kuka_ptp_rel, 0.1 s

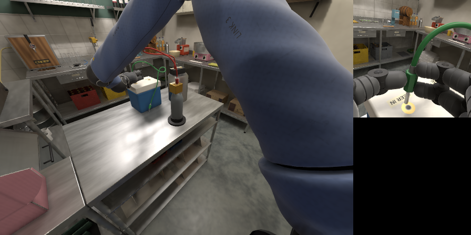R joints 131 -9 -133 96 -70 -41 -69, 976 105 1100, 98 -15 -13, -14 -99 10, 8, tips 0 -18 158, 15 13 160, -15 13 161. Torso joints 513. Base. Camera 141 -18 1343, 78 -16 -60, -20 -98 0

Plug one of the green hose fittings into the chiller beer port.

GRIP(0.0)
